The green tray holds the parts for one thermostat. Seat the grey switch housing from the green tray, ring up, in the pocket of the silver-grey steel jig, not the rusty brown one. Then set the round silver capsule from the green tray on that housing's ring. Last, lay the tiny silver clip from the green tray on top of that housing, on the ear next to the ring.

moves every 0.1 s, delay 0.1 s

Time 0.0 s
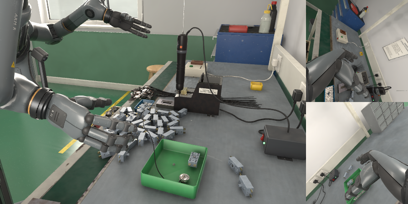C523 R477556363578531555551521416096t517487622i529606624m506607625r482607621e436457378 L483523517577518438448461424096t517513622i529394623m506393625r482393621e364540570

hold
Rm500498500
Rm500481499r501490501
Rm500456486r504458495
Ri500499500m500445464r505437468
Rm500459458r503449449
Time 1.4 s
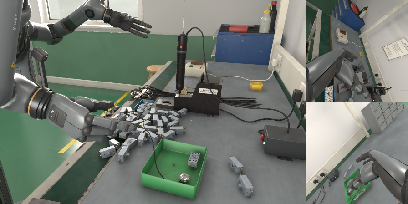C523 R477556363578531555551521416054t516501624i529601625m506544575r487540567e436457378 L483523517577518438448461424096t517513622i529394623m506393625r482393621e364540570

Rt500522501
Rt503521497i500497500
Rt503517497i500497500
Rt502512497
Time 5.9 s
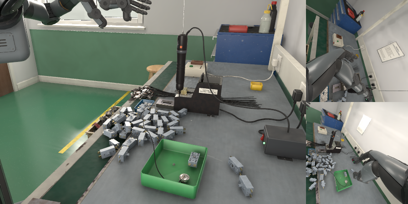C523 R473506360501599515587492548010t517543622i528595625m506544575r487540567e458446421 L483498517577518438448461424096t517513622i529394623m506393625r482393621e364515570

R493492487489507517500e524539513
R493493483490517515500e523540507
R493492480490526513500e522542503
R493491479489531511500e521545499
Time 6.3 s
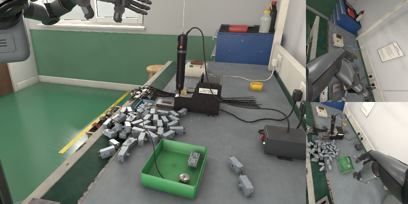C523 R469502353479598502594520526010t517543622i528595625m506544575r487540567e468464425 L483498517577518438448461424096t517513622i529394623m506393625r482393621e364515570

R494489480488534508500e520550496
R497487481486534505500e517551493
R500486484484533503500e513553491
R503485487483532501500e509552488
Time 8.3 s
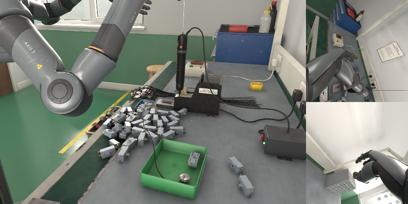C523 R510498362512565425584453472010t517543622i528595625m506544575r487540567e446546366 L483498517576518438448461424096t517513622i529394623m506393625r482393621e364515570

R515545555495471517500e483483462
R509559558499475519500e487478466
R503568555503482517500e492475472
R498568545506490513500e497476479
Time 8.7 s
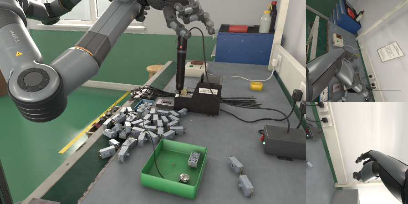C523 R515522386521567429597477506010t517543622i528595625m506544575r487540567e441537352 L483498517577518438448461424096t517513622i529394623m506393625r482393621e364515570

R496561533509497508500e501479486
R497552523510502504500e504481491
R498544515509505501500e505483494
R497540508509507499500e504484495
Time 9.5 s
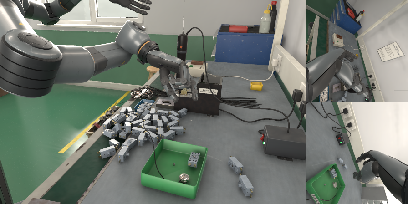C523 R512560397510581442598481490010t517543622i528595625m506544575r487540567e443524346 L483498517577518438448461424096t517513622i529394623m506393625r482393621e364515570

R495527490504509498500e502489497
R495523488503508498500e502488497
R495520487503508498500e501489497
R495518488502507498500e501492498
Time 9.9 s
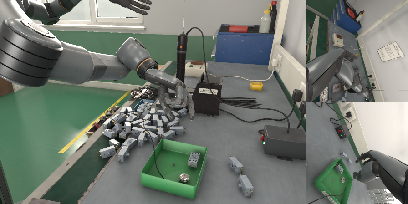C523 R509573392504584446594479475010t517543622i528595625m506544575r487540567e444518344 L483498517577518438448461424096t517513622i529394623m506393625r482393621e364515570

R495515488502506498500e501492499
R496512489501506498500e500494498
R497510491501505498500e500496499
R498508493501504499500e500497499
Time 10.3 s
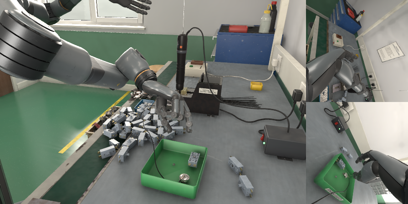C523 R508578388503585447591477467010t517543622i528595625m506544575r487540567e444515344 L483498517577518438448461424096t517513622i529394623m506393625r482393621e364515570

R498505495e500496499
R499502497500501500500e500497499
R499500499500501499500
hold
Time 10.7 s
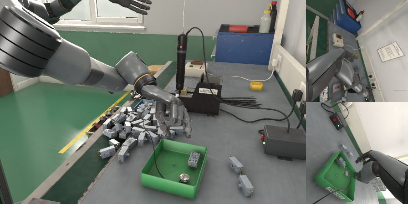C523 R507580386502585448590476464010t517543622i528595625m506544575r487540567e444514344 L483498517577518438448461424096t517513622i529394623m506393625r482393621e364515570

R500500500
hold
R500501500
R498505499501498502500
R497510498503497504500
R495518496506494506500
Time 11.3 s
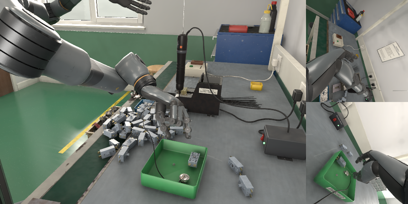C523 R507582386501586449591478465010t517543622i528595625m506544575r487540567e444513343 L483498517577518438448461424096t517513622i529394623m506393625r482393621e364515570

R494526495508492508500
R495526495506494507500
R497522497504497504500
R499519499502498502500
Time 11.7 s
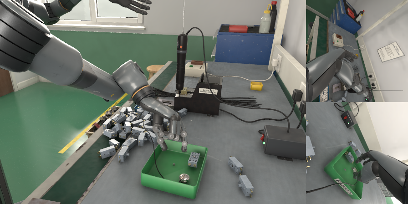C523 R504592384497590456595490472010t517543622i528595625m506544575r487540567e441512341 L483498517577518438448461424096t517513622i529394623m506393625r482393621e364515570

R500518500
R502513499
R504508498
R504503496500497500500
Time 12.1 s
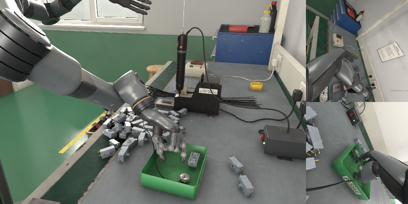C523 R505598384496590457596491473010t517543622i528595625m506544575r487540567e441516341 L483498517577518438448461424096t517513622i529394623m506393625r482393621e364515570

R504500494500494500500
R503499493500492499500
R502500493500492500500
R503500493500492500500
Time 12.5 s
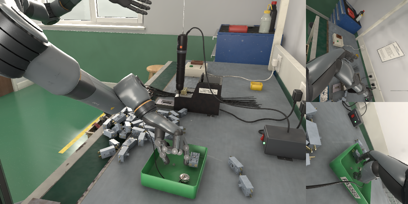C523 R507599381500590457598491481010t517543622i528595625m506544575r487540567e440511340 L483498517577518438448461424096t517513622i529394623m506393625r482393621e364515570

R503500493500491500500
R503499493500491500500
R501498494501493500500
R499494496501496500500
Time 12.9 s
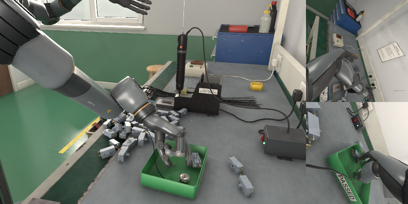C523 R508599378505590457599491494010t517543622i528595625m506544575r487540567e438505338 L483498517577518438448461424096t517513622i529394623m506393625r482393621e364515570

R497490498500498500500
R498484500
R499480501
R507483505499499499500
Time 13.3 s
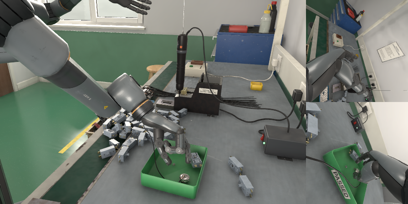C523 R507593378507590458600491497010t517543622i528595625m506544575r487540567e438497338 L483498517577518438448461424096t517513622i529394623m506393625r482393621e364515570

R517488512498497497500
R523493516498497496500e508519504
R524494516498496495500
R520495514498497496500
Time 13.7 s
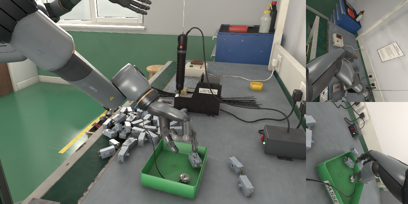C523 R515589383512589456599487501010t517543622i528595625m506544575r487540567e441503339 L483498517577518438448461424096t517513622i529394623m506393625r482393621e364516570

R513496510499498497500
R507498505
hold
hold
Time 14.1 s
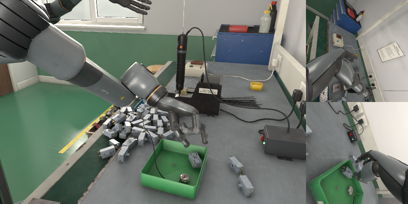C523 R520587386517588455599483504010t517543622i528595625m506544575r487540567e442506340 L483498517577518438448461424096t517513622i529394623m506393625r482393621e364516570

hold
Ri499492500
hold
Ri499493500
hold
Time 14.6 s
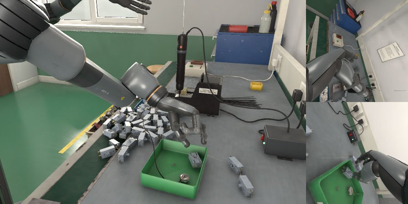C523 R520587386517588455598483504007t517543622i527588625m506544575r487540567e442506340 L483498517577518438448461424096t517513622i529394623m506393625r482393621e364516570

hold
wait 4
R500504500500499500500
R500509499500498500500
R499514498500497500500
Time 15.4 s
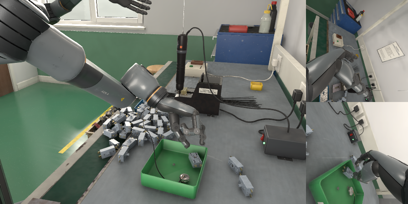C523 R520589386517588455598483505006t517543622i527586625m506544575r487540567e442507340 L483498517577518438448461424096t517513622i529394623m506393625r482393621e364516570

R499515498
R500515499500499500500
R501513500
R501511501
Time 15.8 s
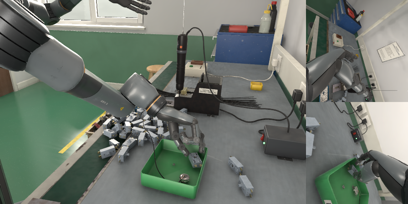C523 R520595386518588456598483507006t517543622i527586625m506544575r487540567e441512341 L483498517577518438448461424096t517513622i529394623m506393625r482393621e364516570

R500508500
R500504500
hold
R500500500
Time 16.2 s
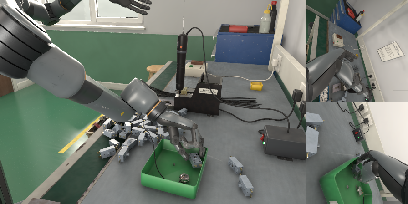C523 R520598386518588456598483507006t517543622i527586625m506544575r487540567e441514341 L483498517577518438448461424096t517513622i529394623m506393625r482393621e364516570

hold
Rt500501500i499494500
Ri499493500
Ri499493500
Ri499494500
Rt501503499i499494500
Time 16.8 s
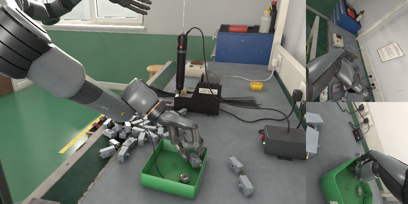C523 R520598386518588456598483507003t517543622i527579625m506544575r487540567e441514341 L483498517577518438448461424096t517513622i529394623m506393625r482393621e364516570

hold
Rt502503499
hold
hold
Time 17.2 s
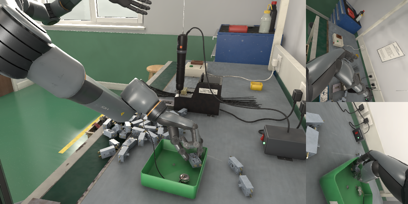C523 R520598386518588456598483507002t518542622i526578625m506544575r487540567e441514341 L483498517577518438448461424096t517513622i529394623m506393625r482393621e364516570

hold
R500496500
R499492500
R498487500
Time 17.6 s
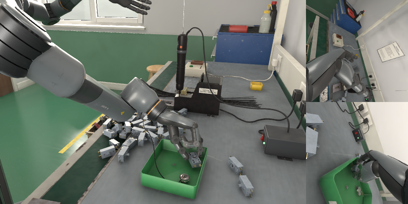C523 R520596386518588456598483507003t518542623i526578625m506544575r487540567e441512341 L483498517577518438448461424096t517513622i529394623m506393625r482393621e364516570

R497483500
R496480499
R494480499
R494483500
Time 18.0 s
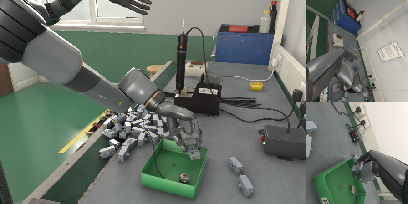C523 R518588385519588456598483507003t518542623i526578625m506544575r487540567e441505339 L483498517577518438448461424096t517513622i529394623m506393625r482393621e364516570

R496488500
hold
hold
R500500500
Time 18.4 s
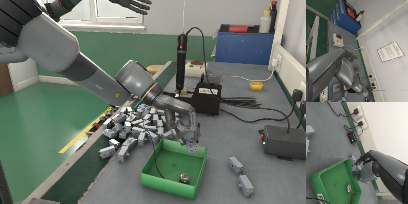C523 R517585385518588456598483507003t518542623i526578625m506544575r487540567e440501339 L483498517577518438448461424096t517513622i529394623m506393625r482393621e364516570

hold
hold
R498499505499498500500
R496497511499496500500
R492495522498494499500
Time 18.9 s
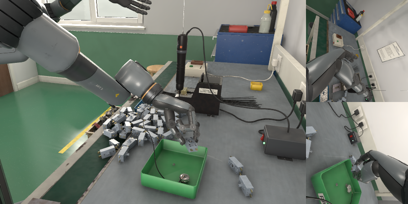C523 R517585387519587455598483509003t518542623i526578625m506544575r487540567e440501339 L483498517577518438448461424096t517513622i529394623m506393625r482393621e364516570

R489493534497491498500e505513504
R486491545495487498500e508519507
R484490551495485498500e509525510
R482490554495484497500e510529513
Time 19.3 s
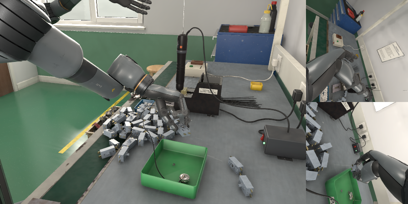C523 R511581405530584454594482528003t518542623i526578625m506544575r487540567e443510342 L483498517577518438448461424096t517513622i529394623m506393625r482393621e364515570

R482489554494484497500e512529516
R482489554494484498500e513529519
R482489556495484498500e514528522
R483490556496483498500e515525525
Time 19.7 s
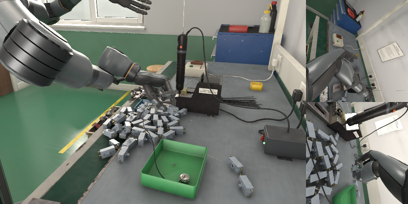C523 R504576429544579456584482551003t518542623i526578625m506544575r487540567e449522350 L483498517577518438448461424096t517513622i529394623m506393625r482393621e364515570

R485492555497483499500e515522526
R487497555499482502500e514518525
R490501555502481504500e512513524
R493506555505481506500e511510522
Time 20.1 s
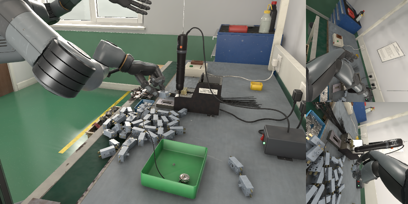C523 R499574453553578468568484572003t518542623i526578625m506544575r487540567e455530361 L483498517577518438448461424096t517513622i529394623m506393625r482393621e364515570

R496509554506481508500
R500512553506481508500
R505514550505482507500
R512517541503486505500
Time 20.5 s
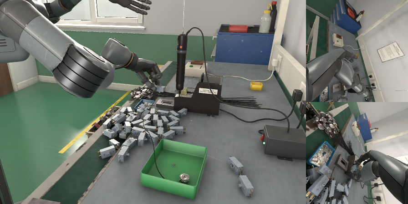C523 R499579477550585487547485587003t518542623i526578625m506544575r487540567e460534372 L483498517577518438448461424096t517513622i529394623m506393625r482393621e364515570

R517517531502490502500
R515514519501493501500
R510509510501496500500
R505504504
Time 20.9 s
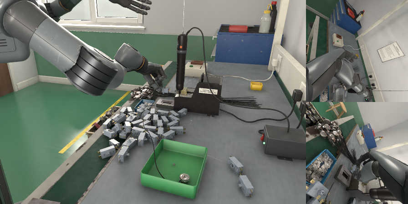C523 R504585487550586494538485591003t518542623i526578625m506544575r487540567e462536378 L484498517577518438448461424096t517513622i529394623m506393625r482393621e364515570

hold
hold
hold
hold
R503505498498501503500
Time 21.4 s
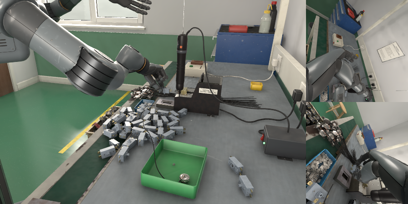C523 R505585487550586494538484591003t518542623i526578625m506544575r487540567e462536379 L483498517577518438448461424096t517513622i529394623m506393625r482393621e364515570

R504510496495502505500e506494506
R504514496493502506500
R505515496493502505500
R503514497496502504500
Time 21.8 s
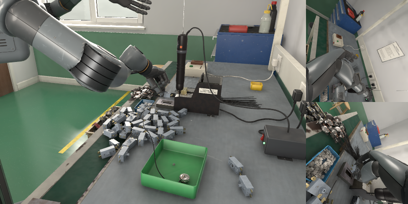C523 R507591485543589485541495591003t518542623i526578625m506544575r487540567e464535382 L483498517577518438448461424096t517513622i529394623m506393625r482393621e364515570

R501511499
R500509499500500500500
R500505500
R500503500
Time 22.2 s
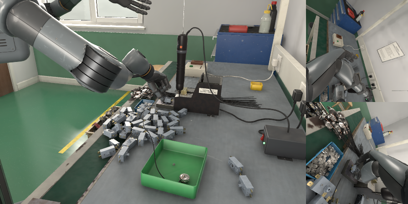C523 R507595485542589484542497591003t518542623i526578625m506544575r487540567e463536383 L483498517577518438448461424096t517513622i529394623m506393625r482393621e364515570

R500503500
R501502501
R503500502
R504500502
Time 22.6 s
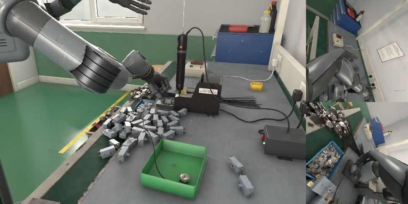C523 R508596485542589484542496591003t518542623i526578625m506544575r487540567e463537384 L483498517577518438448461424096t517513622i529394623m506393625r482393621e364515570

R504501501
R502502500502500498500
R500503499505500496500
R498504498506500495500
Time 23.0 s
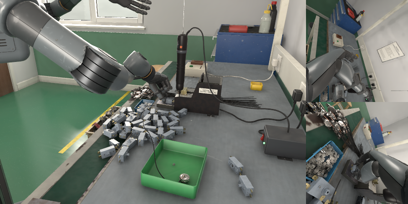C523 R508596486544589487541492591003t519542623i526578625m506544575r487540567e462538383 L483498517577518438448461424096t517513622i529394623m506393625r482393621e364515570

R498504497505500495500
R498504498504500496500t499505498
Rt500506498
R499503499501500499500t500506498
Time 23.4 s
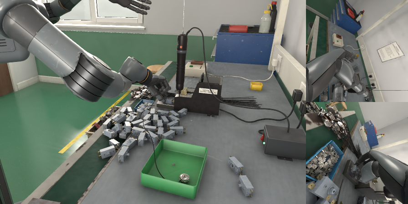C523 R508597485549587492541484590002t517543622i526579625m506544575r487540567e459541380 L483498517577518438448461424096t517513622i529394623m506393625r482393621e364515570

Rt502506498
hold
Rt504506498
Rt505505498
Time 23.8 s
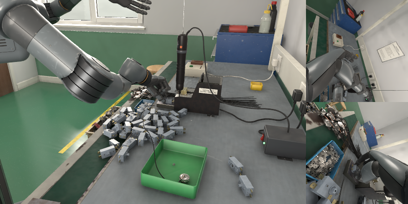C523 R508597485550586493541484590001t517544622i526579625m506544575r487540567e459541380 L483498517577518438448461424096t517513622i529394623m506393625r482393621e364515570

R501501500t506505498
R501500501500502501500t506505498
R500500502500504501500t506506498
R500501503500504500500t504507497
